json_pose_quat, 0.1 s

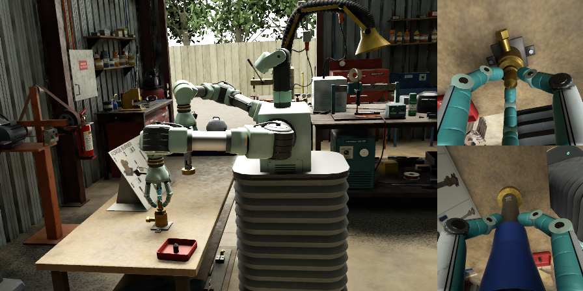R 442 -212 264, 0 0 -100, -69 73 1, 24, tips 0 -19 144, 18 10 144, -17 10 144. L 500 48 101, 0 0 -100, 24 -97 0, 23, tips 0 20 146, 17 -10 146, -17 -10 147. Base. Camera 22 1475 653, 16 -96 -22, -99 -15 -5
{"right": {"position": [0.442, -0.212, 0.264], "rotation": [0.002, 0.371, -0.929, -0.002], "gripper": 0.024, "thumb": [0.000, -0.019, 0.144], "index": [0.018, 0.010, 0.144], "middle": [-0.017, 0.010, 0.144]}, "left": {"position": [0.500, 0.048, 0.101], "rotation": [0.000, 0.993, 0.122, -0.001], "gripper": 0.023, "thumb": [0.000, 0.020, 0.146], "index": [0.017, -0.010, 0.146], "middle": [-0.017, -0.010, 0.147]}, "base": [0.000, 0.000, 0.000]}

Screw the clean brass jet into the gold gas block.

{"right": {"position": [0.442, -0.212, 0.266], "gripper": 0.009, "thumb": [0.000, 0.010, 0.126], "index": [-0.018, -0.012, 0.113], "middle": [0.018, -0.010, 0.113]}, "left": {"position": [0.500, 0.048, 0.100], "rotation": [-0.001, 0.992, 0.125, -0.003], "gripper": 0.024, "middle": [-0.018, -0.010, 0.147]}}
